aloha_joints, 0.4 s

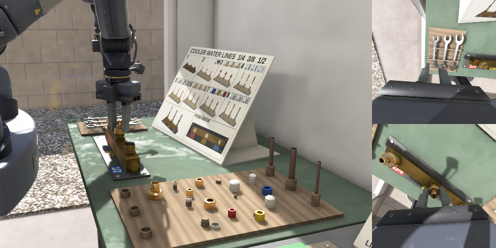R joints -34 66 18 86 -40 53 32, 381 155 858, 0 0 -100, 68 -73 0, 29. L joints 27 24 -10 89 -14 56 -29, 409 492 950, 0 0 -100, 0 -100 0, 24. Torso joints 529. Base. Camera 195 -843 1131, 34 91 -26, 94 -35 1
[0.470, 0.416, -0.182, 1.561, -0.252, 0.978, -0.508, 0.22, -0.600, 1.145, 0.311, 1.493, -0.692, 0.918, 0.555, 0.27, 0.529, 0.000, 0.000, 0.000]

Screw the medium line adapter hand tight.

[0.471, 0.417, -0.182, 1.562, -0.252, 0.976, -0.508, 0.22, -0.722, 1.124, 0.129, 1.492, -0.488, 0.849, 1.333, 0.00, 0.530, 0.000, 0.000, 0.000]
